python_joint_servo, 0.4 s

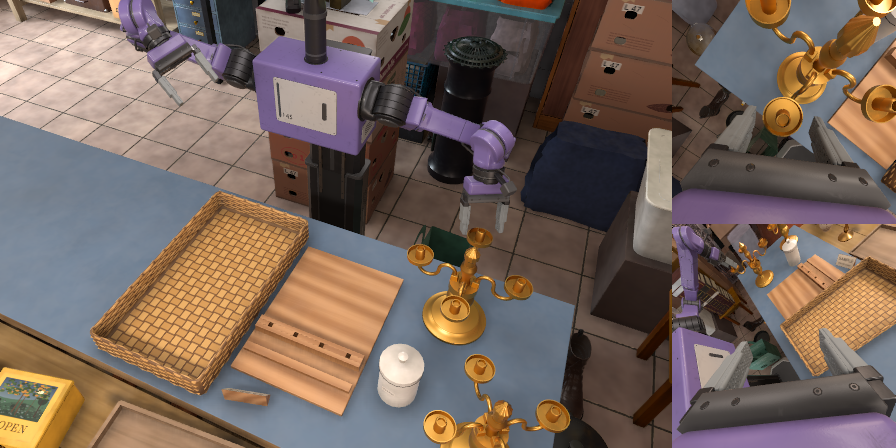R joints 142 69 80 110 119 88 -34, 399 -152 434, 17 74 -66, 88 -41 -24, 94. L joints 139 113 75 114 23 138 -27, 356 575 220, 30 16 -94, 46 -89 0, 75. Torso joints 832. Base. Camera 1272 596 1101, -64 -28 -72, -40 92 1
right.servo_j([2.475, 1.196, 1.394, 1.926, 2.085, 1.539, -0.587])
right.gripper.move(0.094)
left.servo_j([2.425, 1.976, 1.307, 1.996, 0.404, 2.401, -0.470])
left.gripper.move(0.075)
torso.move(0.832)
base.move(0.000, 0.000, 0.000)

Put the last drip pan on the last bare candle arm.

left.servo_j([2.274, 2.004, 1.607, 2.191, 0.344, 2.710, -0.567])
